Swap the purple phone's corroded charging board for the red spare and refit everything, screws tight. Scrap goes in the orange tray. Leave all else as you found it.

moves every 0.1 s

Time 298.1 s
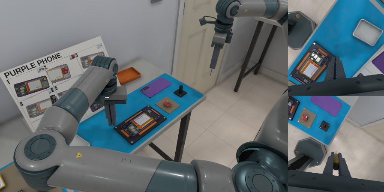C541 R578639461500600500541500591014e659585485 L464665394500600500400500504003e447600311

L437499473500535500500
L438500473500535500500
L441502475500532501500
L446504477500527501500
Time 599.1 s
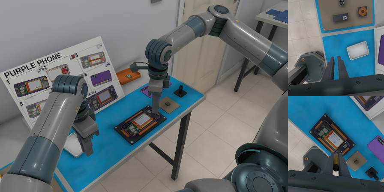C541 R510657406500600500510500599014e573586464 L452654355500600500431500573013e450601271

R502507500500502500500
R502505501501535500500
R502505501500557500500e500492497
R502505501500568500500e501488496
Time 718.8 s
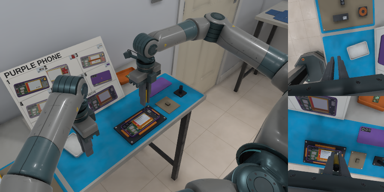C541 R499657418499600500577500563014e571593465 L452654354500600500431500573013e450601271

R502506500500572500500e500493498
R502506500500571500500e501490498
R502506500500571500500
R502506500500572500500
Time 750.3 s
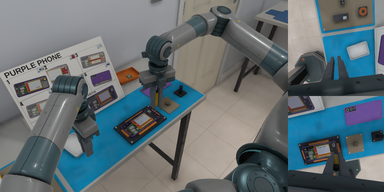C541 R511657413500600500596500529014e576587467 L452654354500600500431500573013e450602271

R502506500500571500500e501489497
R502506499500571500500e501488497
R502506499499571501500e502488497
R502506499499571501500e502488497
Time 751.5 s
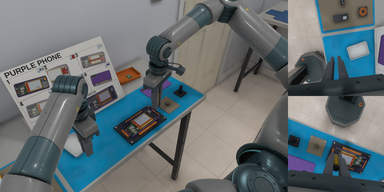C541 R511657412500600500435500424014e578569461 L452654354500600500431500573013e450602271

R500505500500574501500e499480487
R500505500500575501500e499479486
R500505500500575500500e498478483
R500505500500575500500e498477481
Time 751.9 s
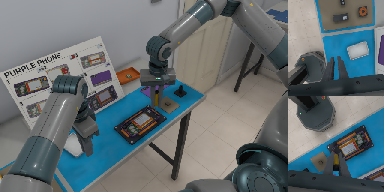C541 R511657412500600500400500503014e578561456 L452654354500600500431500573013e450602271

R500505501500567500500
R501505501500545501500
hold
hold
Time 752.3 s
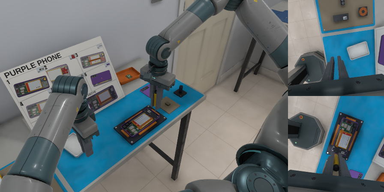C541 R511657412499600500420500559014e579555451 L452654354500600500431500573013e450602271

hold
hold
R501500500500499500500
R501496500500494500500
R501496500500474500500
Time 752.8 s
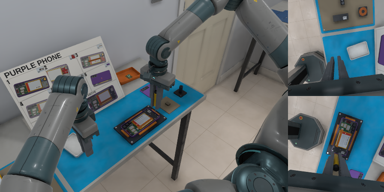C541 R510657412500600500419500559014e579555451 L452654354500600500431500573013e450602271

R502496500501451500500
R503498500501434500500
R502499500501428500500
R502499500500427500500
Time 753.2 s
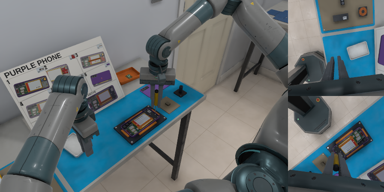C541 R511656412500600500400500495014e579562457 L452654354500600500431500573013e450602271

R502500500500427500500e498525515
R502500500500427500500
R502500501500426500500
R502499501500426500500
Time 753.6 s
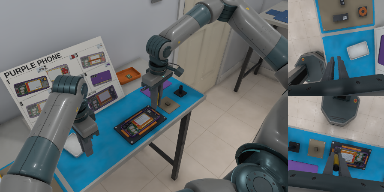C541 R511656412500600500441500419014e578570462 L452654354500600500431500573013e450602271

R502499501500427500500e498522509
R501499501500428500500
R501499500500429500500
R501500500500430500500
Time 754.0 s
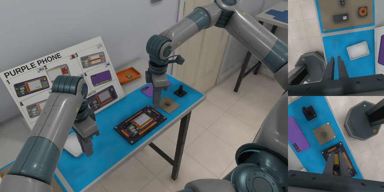C541 R511656413500600500525500403014e578577465 L452654354500600500431500573013e450602271

R501500501500430500500e497517505
R501500501500430500500
R501499500500430500500
R501500500500430500500
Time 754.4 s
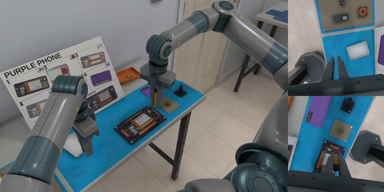C541 R511656413500600500589500455014e577583466 L452654354500600500431500573013e450602271

R500500500500430500500
R501500500500430500500e497514502
R501499499500430500500
R501499499501430501500
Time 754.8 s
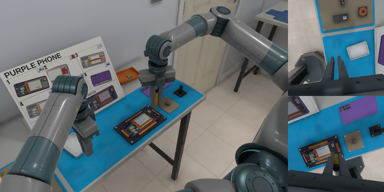C541 R511656413500600500593500537014e576588468 L452654354500600500431500573013e450602271

R501499499501430500500
R501500500501430500500
R500499500500430500500
R501501499500439500500e498511501
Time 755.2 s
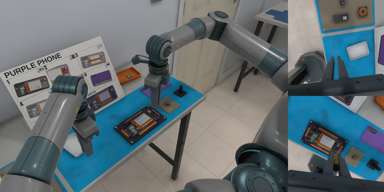C541 R510656413500600500533500594014e575594468 L452654354500600500431500573013e450602271

R501505499500460500500
R502507500501490500500
R502506500500525500500
R502506501500552500500
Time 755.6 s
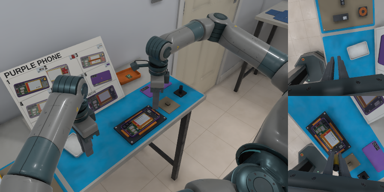C541 R510657413499600501510500599014e575595468 L452654354500600500431500573013e450602271

R502506501499566500500
R502506501499570500500e502493500
R502506501499571500500e502490499
R502506500499572500500
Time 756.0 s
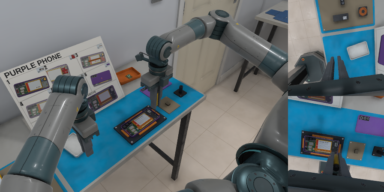C541 R510657413499600500579500562014e576591468 L452654354500600500431500573013e450602271

R502506500500572500500
R502506500500572500500
R502506500499572500500
R502506500499572501500e503489499
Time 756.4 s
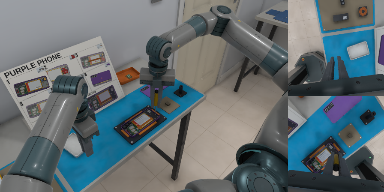C541 R511657413500600501598500481014e576587467 L452654354500600500431500573013e450602271

R502506499499571501500
R502506499500571500500
R501506499499571500500
R501506499499572500500
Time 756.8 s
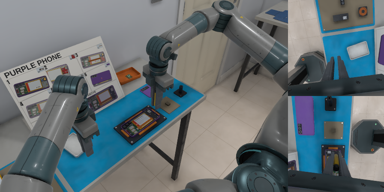C541 R511657413500600501551500414014e577581466 L452654354500600500431500573013e450602271

R501506499499572501500e502487496
R501506499500572501500e501484494
R501506499500572501500e501483493
R500506499500572501500
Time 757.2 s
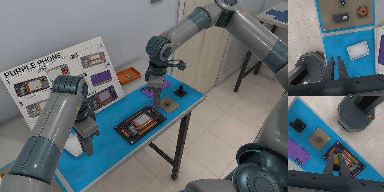C541 R511657413500600500468500405014e577575464 L452654354500600500431500573013e450602271

R500506499500572501500
R500505499500573501500
R500505500500574501500
R500505500500575501500e500480488
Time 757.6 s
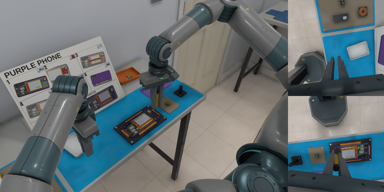C541 R511657412500600500407500463014e578569460 L452654354500600500431500573013e450602271

R500505500500575501500e499479486
R500505501500575501500e499477484
R500505501500564501500e498481486
R500505501500541501500e498489491
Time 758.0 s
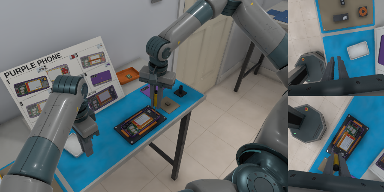C541 R511657412500600500412500547014e578560455 L452654354500600500431500573013e450602271

Re498497496
R501505501500506500500
hold
hold
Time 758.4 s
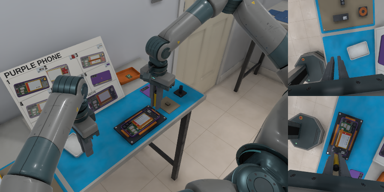C541 R511657412500600500420500560014e578559454 L452654354500600500431500573013e450602271

R501501501500500501500
R501496500500495501500
R501496500500474501500
R502496500500451500500
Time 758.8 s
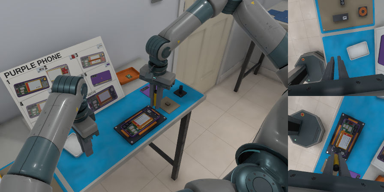C541 R510656412499600500411500545014e579559455 L452654354500600500431500573013e450602271

R503498500501435500500
R502499500501429500500
R502499500500427500500
R502499500500426500500e498524512
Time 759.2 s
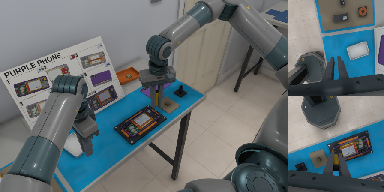C541 R511656412500600500407500463014e578567460 L452654354500600500431500573013e450602271

R502499501500426500500
R502500500500427500500
R501500500500428500500
R502500501500429500500e498520508
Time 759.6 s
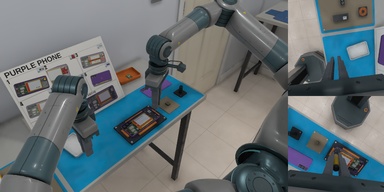C541 R511656412500600500470500405014e578575464 L452654354500600500431500573013e450602271

R501500501500429500500
R502499501500430501500
R501499500500430500500
R501499501500430500500
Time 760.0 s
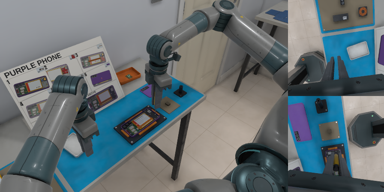C541 R511656413500600500552500415014e577582466 L452654354500600500431500573013e450602271

R501500500501430500500e496516503
R501500500500430500500
R501499500500430500500
R500499500500430500500
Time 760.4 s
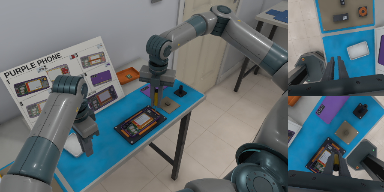C541 R511656413500600500599500483014e576587467 L452654354500600500431500573013e450601271

R500500500501430500500e497512501
R501500500501430500500
R501499499501430500500
R501499499500430500500
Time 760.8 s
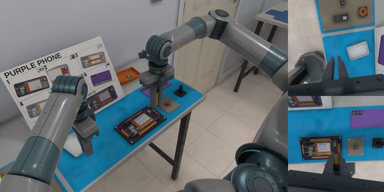C541 R510656413500600500578500563014e575591468 L452654354500600500431500573013e450602271

R501499499500430500500
R501500500500430500500
R501501500501437500500e497511500
R501505500501458500500
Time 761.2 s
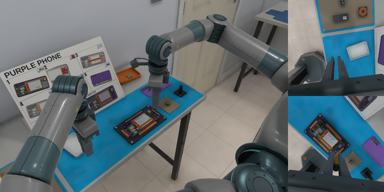C541 R510657413500600500509500600014e575596468 L452654354500600500431500573013e450602271

R501507500500487500500
R502506500500522500500
R502506500499549500500e502497501
R502506500499565500500e502493500
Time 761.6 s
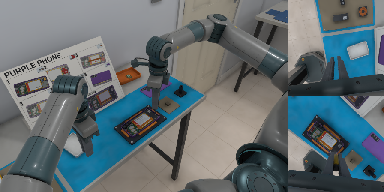C541 R510657413499600500535500594014e575596468 L452654354500600500431500573013e450602271

R502506500499570500500
R502506500499571500500
R502506500499572500500
R502506500499572500500
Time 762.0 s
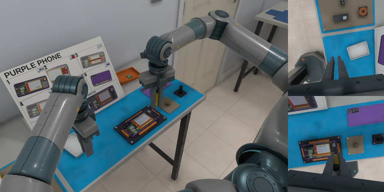C541 R511657413500600501593500536014e575592468 L452654354500600500431500573013e450602271

R502506500499572500500e502493500
R502506499499571501500e502490499
R502506499500572501500
R502506499500572501500
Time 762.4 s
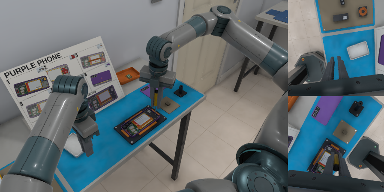C541 R511657413500600501588501453014e576587467 L452654354500600500431500573013e450602271

R501506499499572501500
R501506499499571501500e502490498
R501506499499571501500e502490498
R500506499499572501500e501487496
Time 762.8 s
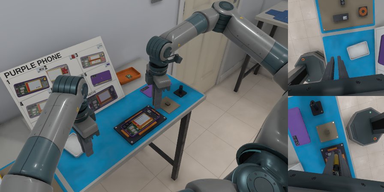C541 R511657413500600500523500403014e577583466 L452654354500600500431500573013e450602271

R500506499500572501500
R500505499500572501500
R500505499500572501500
R500505500500572501500
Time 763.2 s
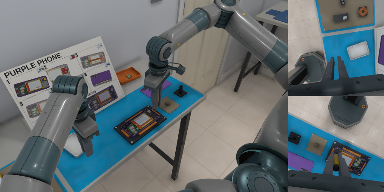C541 R511657412500600500441500419014e577577464 L452654354500600500431500573013e450602271

R500505500500573501500e501484493
R500505500500574501500e501481491
R500505500500575501500e500481490
R500505500500575501500e500481489
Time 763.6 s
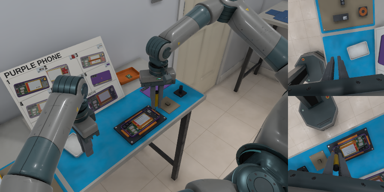C541 R511657412500600500400500494014e578570461 L452654354500600500431500573013e450602271

R500505501500575501500e499481488
R500505501500566500500e499483488
R501505501500543500500e498490492
R501505501500521500500e498497496
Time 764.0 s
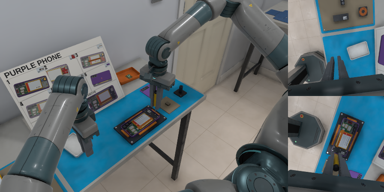C541 R510657412500600500419500558014e578563457 L452654354500600500431500573013e450602271

Re498501499
hold
hold
R501500500500500500500
R501496500500495500500
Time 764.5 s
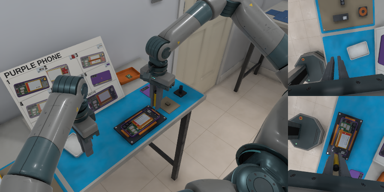C541 R510657412500600500420500560014e578563457 L452654354500600500431500573013e450602271

R501496500500474500500
R502496500501451501500
R503498500501434501500
R503499500500428500500
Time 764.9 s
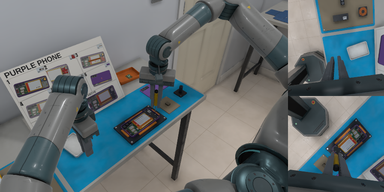C541 R511656412499600500400499506014e578567460 L452654354500600500431500573013e450602271

R502499500500427500500
R502499500500427500500
R502499500500428500500e497520508
R502500501501429500500
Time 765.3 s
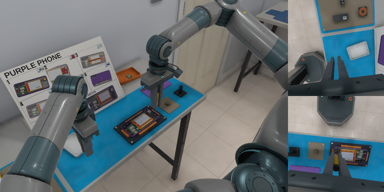C541 R511656412500600500432500427014e578575464 L452654354500600500431500573013e450602271

R502500501501430500500
R501500501500430500500
R502500501500430500500
R501499501500430500500
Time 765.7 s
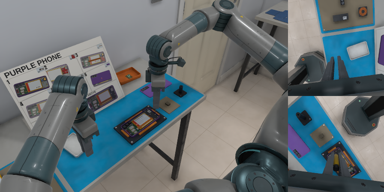C541 R511656413500600500510500400014e577581466 L452654354500600500431500573013e450602271

R501499500500430500500e498516504
R501499500500430500500
R501500500500430500500
R501500500500430500500
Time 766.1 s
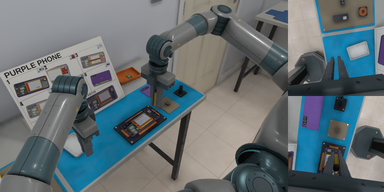C541 R511656413500600500581500442014e577587467 L452654354500600500431500573013e450602271

R501500500500430500500e497514502
R501499500501430500500
R501499500501430500500
R500499500501429500500
